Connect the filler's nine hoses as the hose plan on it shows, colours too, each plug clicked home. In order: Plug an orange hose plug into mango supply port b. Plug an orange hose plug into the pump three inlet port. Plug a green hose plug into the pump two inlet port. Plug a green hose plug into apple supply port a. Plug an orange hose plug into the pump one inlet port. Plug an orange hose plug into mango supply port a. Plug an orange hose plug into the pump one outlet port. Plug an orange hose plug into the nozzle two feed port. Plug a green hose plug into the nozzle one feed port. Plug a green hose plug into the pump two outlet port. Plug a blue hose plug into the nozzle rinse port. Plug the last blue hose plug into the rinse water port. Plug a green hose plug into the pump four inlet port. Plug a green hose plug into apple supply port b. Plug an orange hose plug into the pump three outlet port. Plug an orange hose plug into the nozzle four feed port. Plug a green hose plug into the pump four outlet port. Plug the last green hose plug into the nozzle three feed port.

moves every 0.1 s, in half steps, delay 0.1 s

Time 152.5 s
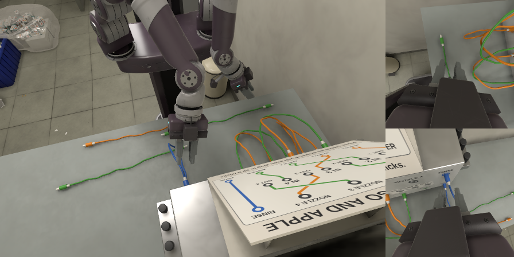C561 R485639300486580442403478493025e457550375 L554666378557582499498500400025e520554397

R467530563497540495500 L601540529500464498500
R466524569497540495500 L579554525498468498500
R468518572497540495500 L551566521498474498500
R466518571497540495500 L524566512498484498500
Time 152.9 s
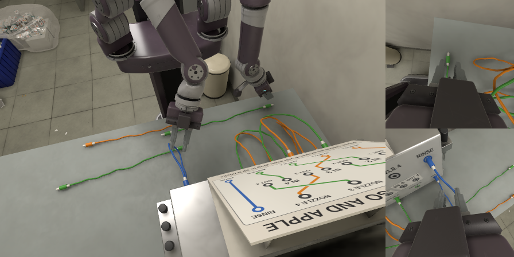C561 R479645313473579445404482521025e460549379 L573677383555582513523501403025e534565392

R464516571497540493500 L507554505498492498500
R464516571497540493500 L498530502
R466518571497542495500 L496510501498498500500
R468524570497540495500
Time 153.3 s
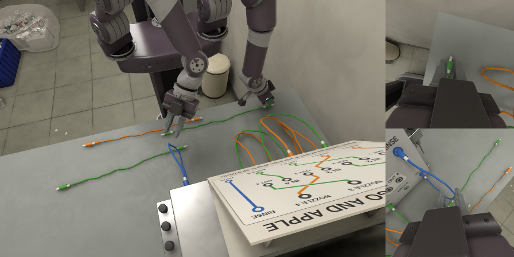C561 R473648327463579451413487547025e461548383 L575687384555582517529500404025e536572389

R469530564497540495500 L498498500500500500500
R472538556499540494500
R476548549499540494500
R481556543497540495500
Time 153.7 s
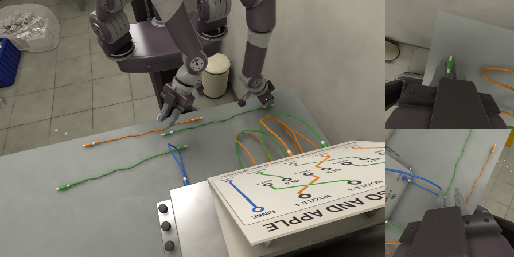C561 R467655339453580462429492570025e465551383 L575687384555582517529500404025e536572388

R483562540497540495500 L498498502
R483564538497540493500
R484566536495538493500
R485574528495534493500
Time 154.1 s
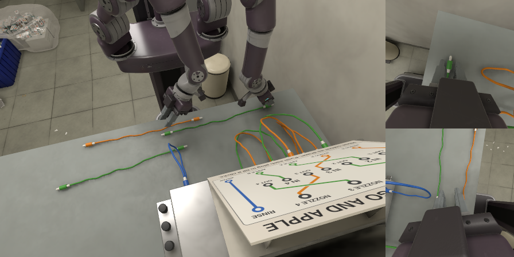C561 R464668347447580474452496587025e472560379 L575687384555582517529500404025e536572388

R491582519497530495500
R494574511499522496500
R497556506499514496500
R497530504
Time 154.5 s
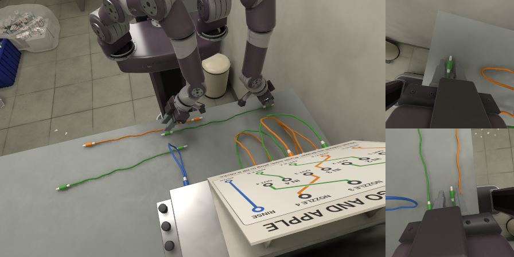C561 R463684350444581483470500595025e477572373 L575687384555582517529500404025e536572388

R498510502
R498500502
hold
hold
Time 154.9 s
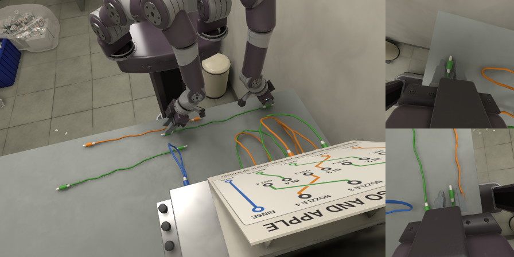C561 R462686350445582483471500596025e477573373 L575687384555582517529500404025e536572388

hold
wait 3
L496496499
hold
L498498502
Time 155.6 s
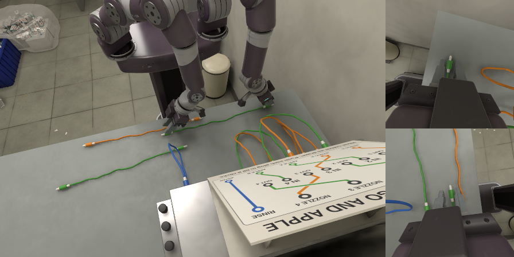C561 R463686350445582483471500596025e477573373 L575686384555582517529500404025e536572388

hold
R498502502 L498500502
R500516502500502500500 L498512498
R499530504500502502500 L500526498
R500534502 L500532498
R500530502 L500528500
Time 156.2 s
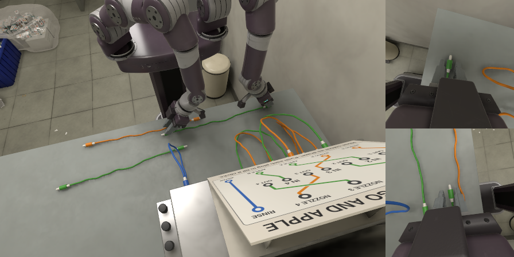C561 R463691351444581484472500596025e480578372 L575690383555582517529500404025e537577386

R500526502 L498524500
R497522504 L498520502
R498512502
L498502502
